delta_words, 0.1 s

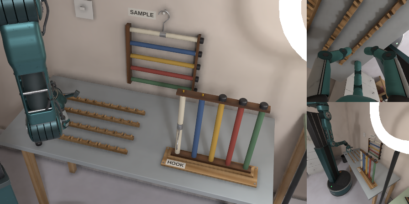R -358 957 995, 1 100 0, -7 0 -100, 36, tips 0 -26 152, 22 13 153, -23 13 152. Base. Camera 1759, 1 64 76, 100 -2 0

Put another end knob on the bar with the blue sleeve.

R left 28 down 15 near 1 ccw 6 open 1t500500500i500500500m500500501 B500500500
